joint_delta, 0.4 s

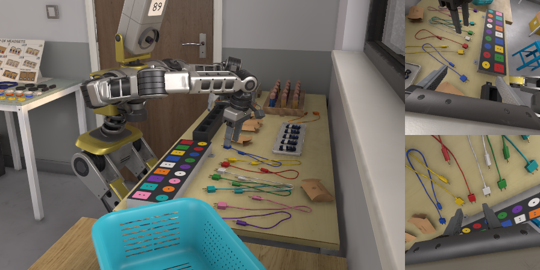R joints 106 15 -104 68 -62 93 56, 485 -63 853, -21 1 -98, -8 -100 0, 46. L joints 64 68 -50 129 -74 62 -18, 368 122 898, 19 -71 -68, -97 -26 0, 110. Torso joints 241. Base. Camera 1006 -1188 1320, -46 82 -34, 87 49 0

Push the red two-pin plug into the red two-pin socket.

R475505489515481467503491 B500500500
